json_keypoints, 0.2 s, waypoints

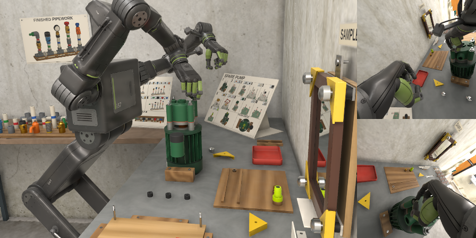R 359 45 259, 0 0 -100, 76 -65 0, 2, tips 18 34 106, 18 58 108, 7 45 63, -10 43 56, -22 41 51. L 371 296 338, 0 -25 -97, -82 55 -15, 8, tips 18 -30 106, 18 -64 108, 6 -44 74, -10 -40 66, -22 -39 60. Base. Camera 724 -1033 487, -36 90 -25, 93 36 -5
{"right": {"points": [358.4, 44.0, 378.5, 350.3, 51.8, 258.6, 367.2, 37.3, 258.5], "thumb": [18.3, 34.3, 105.8], "index": [18.3, 58.1, 107.8], "middle": [6.7, 45.0, 62.6], "ring": [-10.2, 42.6, 55.6], "little": [-21.8, 41.3, 50.7]}, "left": {"points": [371.3, 327.0, 453.6, 359.8, 304.3, 335.5, 383.1, 288.5, 339.7], "thumb": [17.8, -30.3, 106.3], "index": [17.9, -63.9, 107.9], "middle": [6.0, -43.6, 74.0], "ring": [-9.7, -40.1, 66.1], "little": [-21.6, -39.4, 60.0]}, "base": [0.0, 0.0, 0.000]}

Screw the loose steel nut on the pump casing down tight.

{"right": {"points": [357.0, 44.1, 379.0, 351.6, 53.5, 259.0, 362.2, 36.6, 258.9], "thumb": [18.0, 39.0, 103.3], "index": [19.5, 50.9, 103.7], "middle": [6.7, 45.0, 62.5], "ring": [-10.4, 42.9, 55.1], "little": [-20.9, 40.2, 51.8]}, "left": {"points": [370.8, 327.5, 453.7, 359.2, 304.8, 335.5, 382.7, 288.9, 339.8], "thumb": [17.7, -30.3, 106.6], "index": [17.9, -63.7, 107.8], "middle": [5.9, -43.7, 73.5], "ring": [-9.8, -40.2, 65.8], "little": [-21.3, -39.4, 59.5]}, "base": [-0.1, 0.3, 0.000]}
